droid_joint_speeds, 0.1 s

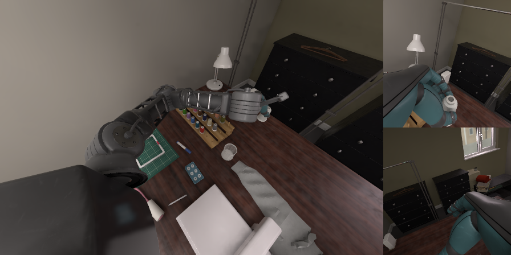R joints 88 40 -44 113 -109 87 -85, 510 -65 692, 15 71 -69, 98 -22 -1, 96, tips 15 -12 123, 21 106 124, 4 106 125, -13 107 122. L joints 43 59 -32 131 25 -104 128, 544 322 476, 68 -20 -70, -27 -96 1, 24, tips 15 -27 124, 24 -65 125, 6 -66 125, -10 -43 56. Torso joints 453. Base. Camera 178 71 846, 15 55 -82, 97 -26 0

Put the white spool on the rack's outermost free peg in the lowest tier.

[0.01, -0.01, 0.00, -0.02, 0.00, 0.00, -0.02, 0.00, 0.000, 0.000, 0.000, 0.000, 0.000, 0.000, 0.000, 0.000, 0.000, 0.000, 0.000, 0.000, 0.02, -0.02, -0.01, -0.02, -0.01, 0.00, -0.01, 0.90, 0.000, 0.000, 0.000, 0.000, 0.000, 0.000, 0.000, 0.000, 0.000, 0.000, 0.000, 0.000, 0.000, -0.035, -0.010, 0.51]
